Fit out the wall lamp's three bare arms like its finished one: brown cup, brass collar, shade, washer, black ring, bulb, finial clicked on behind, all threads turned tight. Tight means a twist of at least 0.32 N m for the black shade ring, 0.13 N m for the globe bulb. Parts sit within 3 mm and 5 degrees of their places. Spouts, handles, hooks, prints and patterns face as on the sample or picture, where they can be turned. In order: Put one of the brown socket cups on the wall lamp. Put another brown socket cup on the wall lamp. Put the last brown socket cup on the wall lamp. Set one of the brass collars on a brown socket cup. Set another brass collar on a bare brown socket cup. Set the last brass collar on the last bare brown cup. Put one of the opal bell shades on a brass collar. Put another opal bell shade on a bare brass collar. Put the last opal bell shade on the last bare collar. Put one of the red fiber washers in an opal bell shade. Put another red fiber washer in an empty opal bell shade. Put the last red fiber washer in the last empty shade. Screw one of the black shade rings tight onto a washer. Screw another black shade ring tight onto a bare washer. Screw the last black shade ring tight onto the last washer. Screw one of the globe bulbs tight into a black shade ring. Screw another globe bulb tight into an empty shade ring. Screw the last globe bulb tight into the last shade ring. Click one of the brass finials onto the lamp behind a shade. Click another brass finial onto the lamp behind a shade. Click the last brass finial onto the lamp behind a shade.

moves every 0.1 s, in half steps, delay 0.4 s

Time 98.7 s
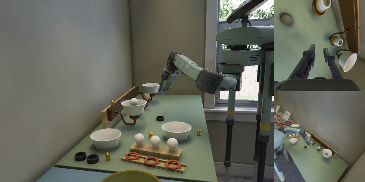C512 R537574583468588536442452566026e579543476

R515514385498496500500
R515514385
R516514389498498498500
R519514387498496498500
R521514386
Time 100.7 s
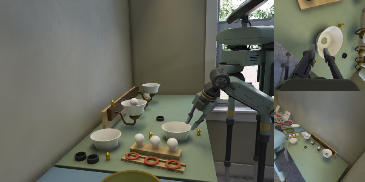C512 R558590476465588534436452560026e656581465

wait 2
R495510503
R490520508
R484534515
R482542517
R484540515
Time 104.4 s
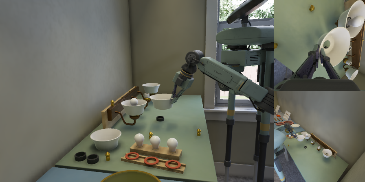C512 R543570520463588529432453556003e633562458

R477478614503496503500
R477478612502494502500
R477476612502494502500
R479476614502496502500
R479480612502496500500
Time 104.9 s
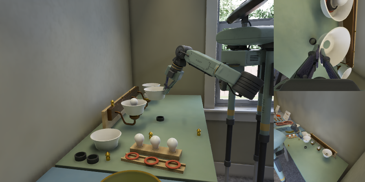C512 R537565549462588527429453553003e610545461

R479484612502494500500
R479490616502494502500e403474589
R481498615502494502500e402496593
R483516603e410520585
R487532587502496502500e428520576
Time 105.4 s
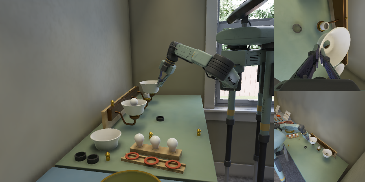C512 R531560578461588526426453549003e586527476

R492538556
R495530523
R499518504502500500500
R500508500
R498502500
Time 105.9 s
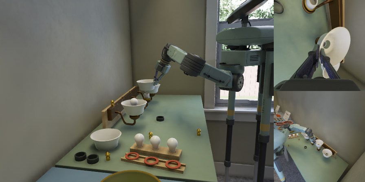C512 R527563604459588524425453546003e563525499

hold
hold
hold
hold
hold
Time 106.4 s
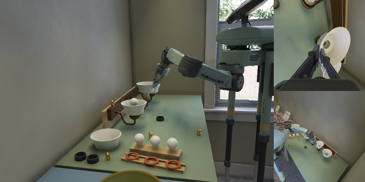C512 R527567605459588525425452545003e561526501

R500508500
R500518500
R502524500
R502524500
R500528500
R500532500
R500532498
R500524498
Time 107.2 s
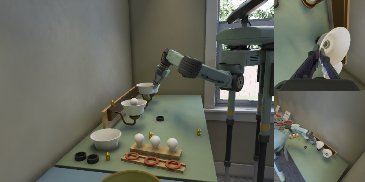C512 R527570605459588525425452545003e561527501

R500512500
hold
R502500500
hold
R500500500500500500513
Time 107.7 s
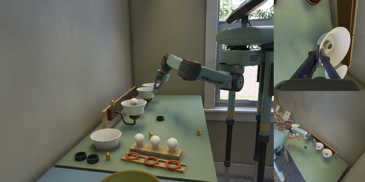C512 R527578605459588525425452545003e560531500

hold
hold
hold
hold
hold
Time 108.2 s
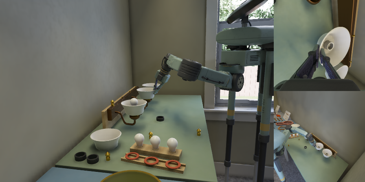C512 R527578605459588525425452545004e560531500

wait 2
R505488497
R512474492
R516456485
R513448476500498500500
R495450450500494500500
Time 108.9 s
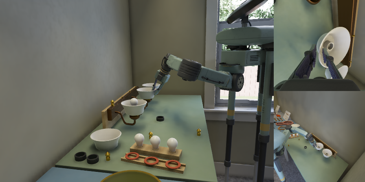C512 R527578605459588525425452545019e560531500

R474460423500490500507
R459470399500488500500
R458480394500486500500
R456486394500486500500
R456488392498486500500
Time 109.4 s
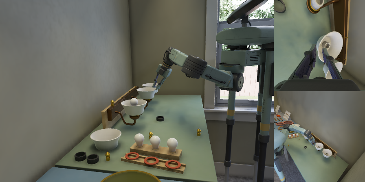C512 R528567598458588524424452543019e564527496

R456490392498486500500e547526453
R458492394500486500500
R458492394500486500500
R456492392498484500500
R456492392498484500500
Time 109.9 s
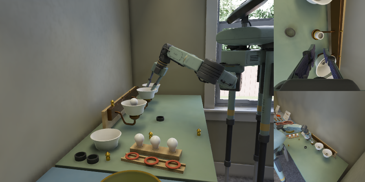C512 R517562570456588519419452534026e578531480

R456494392500486500500
R458492394500486502500
R456492392500486502500
R456492392498486500500
R458494394498486500500
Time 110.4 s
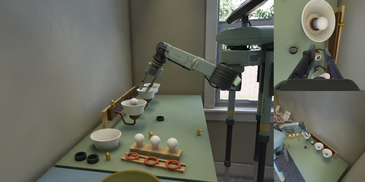C512 R506560543454588513415452523026e589536471

R458494394500484500500
R458498394500484502500
R458508394500486502500
R458520394498486502500
R460538401500486500500
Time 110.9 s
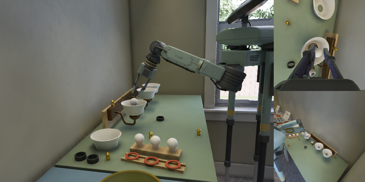C512 R495558515453588507413452513026e595539468

R463556410498488500500
R468576423498490502500e495548495
R474592441500492502500e497556493
R483598464500494502500
R491594477
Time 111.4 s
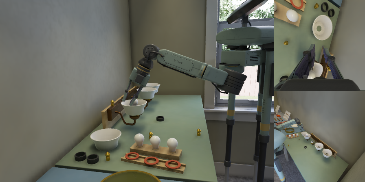C512 R485563489453588502412452502026e596541467

R496572491
R499544496
R500520500
hold
R500502502
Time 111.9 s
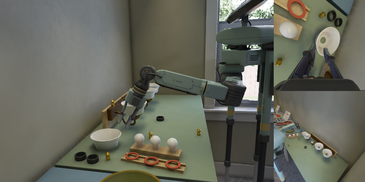C512 R480586477452588499412452498026e596554465

hold
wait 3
R494510501
R487522501
R479538502
R478542499
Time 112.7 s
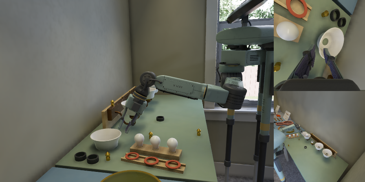C512 R480590477452588499412452498026e597557465

R480538498
R486528499
R492514500
R498504500500498500500
hold
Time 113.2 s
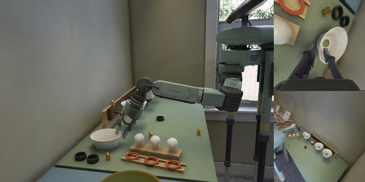C512 R476598477452588499412452498026e594560466

R500500500500500500474
hold
hold
hold
hold
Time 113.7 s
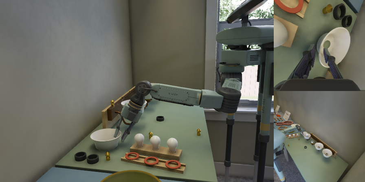C512 R474600477452588499412452497026e592561467

hold
hold
hold
hold
hold
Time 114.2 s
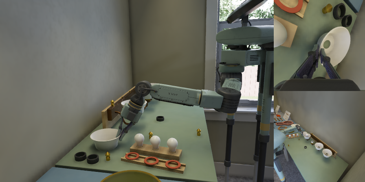C512 R474600477452588499412452497004e592561467

R500486500
R500468500
R502438502
R505414507
R507396516
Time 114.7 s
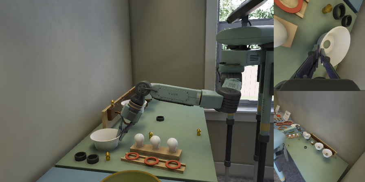C512 R474600477452588499412452498004e592561467

R509388524
R515394534
R521400546e498452508
R528408559500502502500e501458506
R533420573
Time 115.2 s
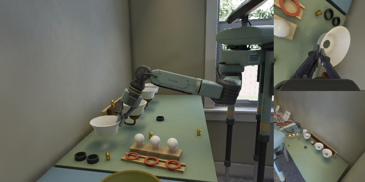C512 R475581479452588499412452497003e591552468

R539434582500502500500
R543450591
R546464598502504500500
R547476601
R549486603
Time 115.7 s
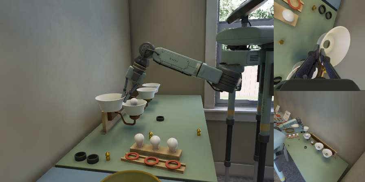C512 R482558493452587498413452498003e591540469

R549492603500502500500
R550494607
R549494605500504500500
R547496603
R547498603e472482525
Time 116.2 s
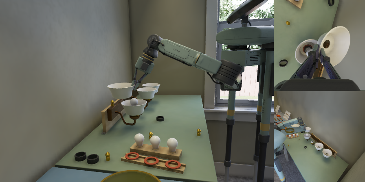C512 R494551519452588500412452500003e592532471

R549502603502502498500e467484528
R547510603502504500500e466480532
R546524600500504500500
R543538593
R537556576
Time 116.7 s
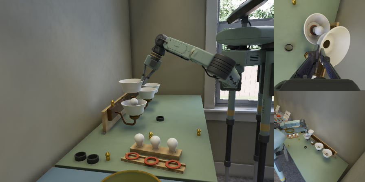C512 R507550545452588500412452501003e588526476

R529568555502502500500
R514558530
R506538511
R502520502
hold
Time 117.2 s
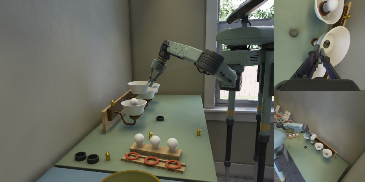C512 R517559568452588501412452503003e579522484

hold
R500500500
hold
hold
hold
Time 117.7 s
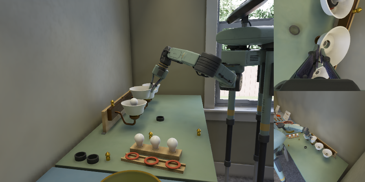C512 R518567571452588502412452503003e577524485

R500506500
R500516500
R500522500
R500524500
R500528500
R500532500
R502532500
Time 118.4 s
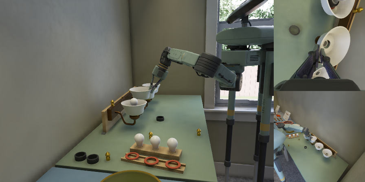C512 R518569571452588502412452503003e576525485

R500524500
R500512500
hold
hold
R500500500500500500513
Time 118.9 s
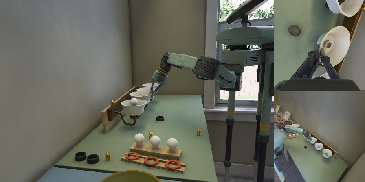C512 R518576571452588502412452503003e576528484

hold
hold
hold
hold
hold
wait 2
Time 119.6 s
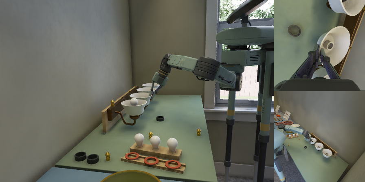C512 R518578571452588502412452503004e575528484

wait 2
R506488499
R515474499
R519454496
R521442486500498498500
R515448452499488494500e531490480
R508462416500480490540
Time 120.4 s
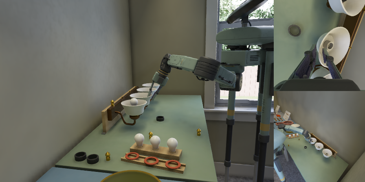C512 R519577571452588502412452503019e576528484

R502482390501476488540
R503494384501474488540
R504504380501472488540
R503508382500472490500
R503514382503472488500
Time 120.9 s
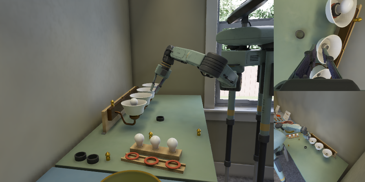C512 R523565562455589499411455497019e583525479

R503516382503472488500
R503516382503472488500
R503514386502474490500
R503514384504474491500
R503514384505472489500
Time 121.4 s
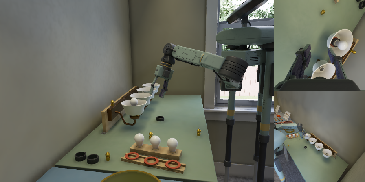C512 R524566532465593491410464475058e600529468

R503514384505472489500e531518488
R503516384504472491500
R503516386504474491500
R503514384506474491500e523492497
R503514386506474491500e518478502
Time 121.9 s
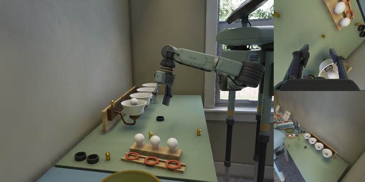C512 R525570502477597488416474453064e613534463

R503514382506472493500e510484502
R503514384508472493500
R503516384508474493500
R503518386508474493500
R502524388508474493500
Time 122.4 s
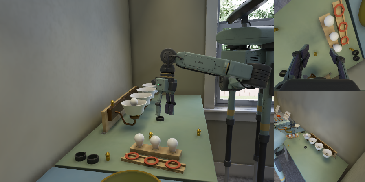C512 R525574472489599490427485433064e619535462

R500540396508474493500
R500560408505478495500
R499578432503484497500
R499586457502490498500
R498568481
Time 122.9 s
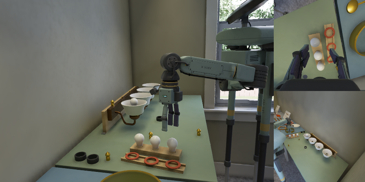C512 R527578443497600496445495417064e615536462

R497544493
R498520502
R498508502
hold
R500502500
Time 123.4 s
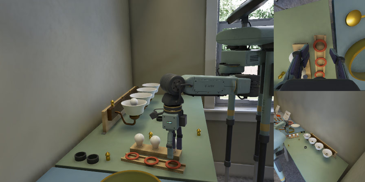C512 R527596427501600501456501410064e609545461

hold
R500500500
hold
hold
R500508500
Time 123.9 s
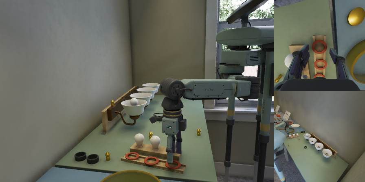C512 R527599427500600500456500410064e610547461

R500516500
R500528500
R500532500
R500530500
R500522500
R500510500
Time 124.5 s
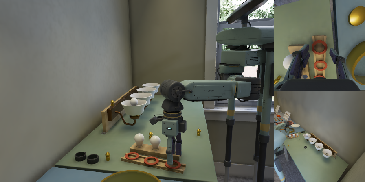C512 R527601427500600500456500410064e610547461

hold
R500500500
R500500500500500500488
hold
hold
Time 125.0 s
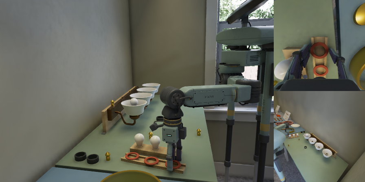C512 R527606427500600500456500410064e610550461

hold
hold
hold
R500500500500500500495
hold
hold
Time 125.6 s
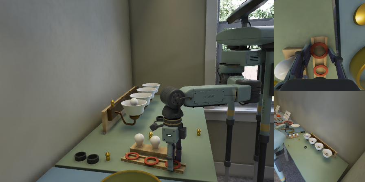C512 R527606427500600500456500410056e610550461

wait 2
R500486500
R500468502
R501436506
R499412512
R501396525
R499398541
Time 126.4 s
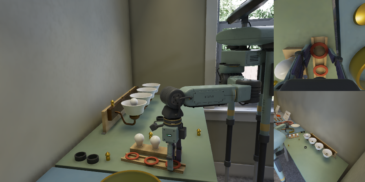C512 R527606427500600500456500410055e610550461

R498408565
R499426586
R500456602
R500476613
R499490616
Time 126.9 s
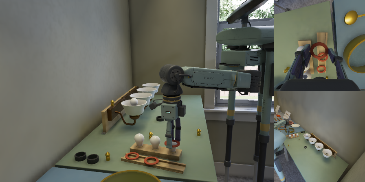C512 R527584432500600500456500410055e610539462

R498494620e502498500
R498494620
R498494620
R498494618
R498494620
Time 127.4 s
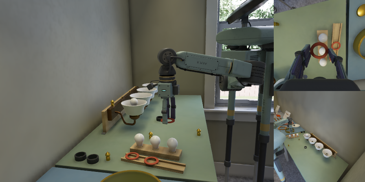C512 R526573457500600499456499410055e614532463

R497494618
R498494620
R498492620
R498492618
R498492620
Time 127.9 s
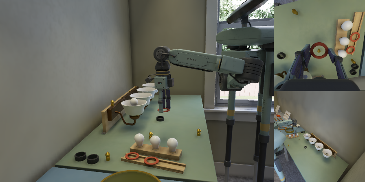C512 R526571488500600499456499410055e611530465

R497494616
R498492618
R498492618
R499492616
R499494616e433486551
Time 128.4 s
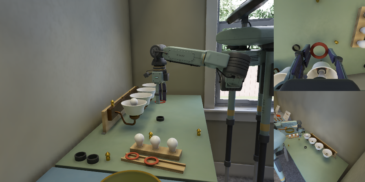C512 R526569518500600499456500410055e600524470

R497492618e421510552
R497492616e422512558
R499494616e430498568
R500492619e436488576
R498492618e431508579
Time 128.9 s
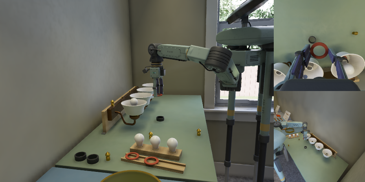C512 R525567549500600499456500410055e584518482

R497492616e434512584
R499494616e445502590
R498492618e456488597
R498492618e464488600
R499492616e467492601
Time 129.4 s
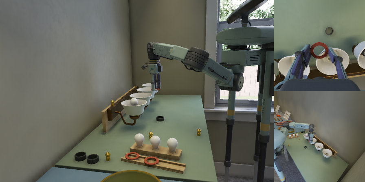C512 R525565579500600499456500410055e565519500

R499494616
R498494618
R498498618
R497504616
R497514616
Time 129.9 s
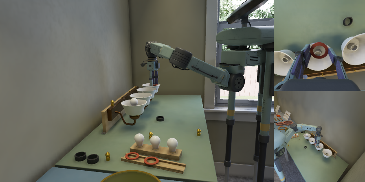C512 R525563609501600499456500410055e554518525

R498526610
R497544596
R498556575
R496554544
R498540518
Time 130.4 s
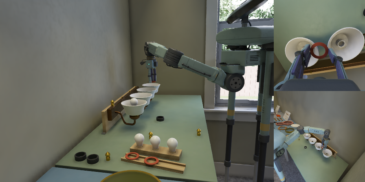C512 R524564640501600499456500410055e550519555

R498522502
R498508500
hold
R500502500
hold
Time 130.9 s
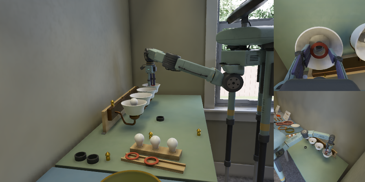C512 R524575656500600500456500410055e550525571

hold
hold
R500510500
R500522498
R500532498
